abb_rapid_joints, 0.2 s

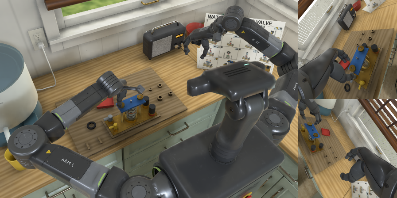R joints 91 67 -64 106 -88 79 -172, 458 -292 302, 0 -1 -100, 85 52 0, 52, tips 15 13 124, 24 80 125, 6 81 125, -10 40 66, -22 39 60. L joints 91 38 -88 111 -113 64 -138, 468 55 177, 0 1 -100, -81 59 0, 45, tips 15 -16 124, 24 -77 125, 6 -77 125, -10 -40 66, -21 -39 60. Torso joints 357. Base. Camera -178 337 994, 55 -36 -75, -50 -87 5
T_ROB_R: MoveAbsJ [90.8,67.4,-64.3,106.1,-88.1,78.5,-172.0], vmax, fine, tool0;
T_ROB_R: g_MoveTo 52.3;
T_ROB_R: Set_thumb [15.2,13.3,124.2];
T_ROB_R: Set_index [23.6,80.5,125.5];
T_ROB_R: Set_middle [6.0,80.7,125.0];
T_ROB_R: Set_ring [-10.1,40.0,65.9];
T_ROB_R: Set_little [-21.6,38.9,59.6];
T_ROB_L: MoveAbsJ [90.6,38.3,-87.5,111.0,-113.1,63.8,-138.0], vmax, fine, tool0;
T_ROB_L: g_MoveTo 45.5;
T_ROB_L: Set_thumb [15.2,-16.4,124.2];
T_ROB_L: Set_index [23.6,-77.0,125.3];
T_ROB_L: Set_middle [5.8,-76.8,125.3];
T_ROB_L: Set_ring [-9.8,-40.4,66.1];
T_ROB_L: Set_little [-21.4,-38.9,59.7];
Set_torso [357.3];
Set_base [0.0,0.0,0.0];

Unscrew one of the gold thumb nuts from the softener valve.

T_ROB_R: Set_thumb [15.3,13.7,124.2];
T_ROB_R: Set_index [23.7,80.0,125.6];
T_ROB_R: Set_middle [6.0,80.3,125.2];
T_ROB_R: Set_ring [-10.1,40.1,65.8];
T_ROB_R: Set_little [-21.4,38.9,59.7];
T_ROB_L: MoveAbsJ [89.4,39.3,-87.0,108.0,-105.6,58.8,-153.4], vmax, fine, tool0;
T_ROB_L: g_MoveTo 45.8;
T_ROB_L: Set_thumb [15.3,-16.1,124.3];
T_ROB_L: Set_index [23.7,-77.0,125.4];
T_ROB_L: Set_middle [5.8,-77.0,125.4];
T_ROB_L: Set_ring [-10.2,-40.1,66.4];
T_ROB_L: Set_little [-20.9,-38.8,59.0];
